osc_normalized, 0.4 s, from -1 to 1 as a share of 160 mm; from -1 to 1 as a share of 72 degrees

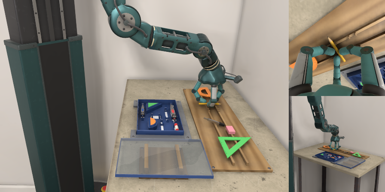R 336 376 8, 0 0 -100, -32 -95 0, 15, tips 0 -15 136, 14 8 137, -15 8 137. Base. Camera 722 -433 427, -60 69 -41, 75 66 2

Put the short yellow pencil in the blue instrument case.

[0.000, 0.000, 0.000, 0.000, 0.000, 0.000, 1.00, 0.000, 0.033, 0.000, 0.002, 0.005, -0.005, 0.030, -0.010, 0.001, 0.000, 0.000, 0.000]
